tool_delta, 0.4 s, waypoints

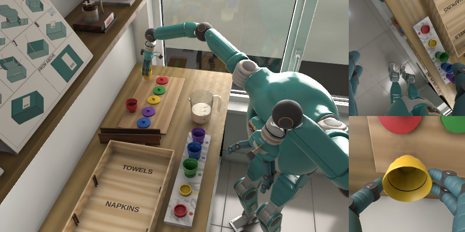R -197 1078 1589, -20 98 3, -10 1 -99, 59, tips 0 -39 145, 12 37 146, -12 38 147. L 191 759 596, -28 96 6, -63 -23 74, 126, tips 0 75 145, 12 -74 147, -12 -74 147. Base. Camera 1170, -2 67 74, 100 3 0

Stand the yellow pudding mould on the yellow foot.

R519575456499500496484t500512498i500490499m500490499 L500500500 B500500500
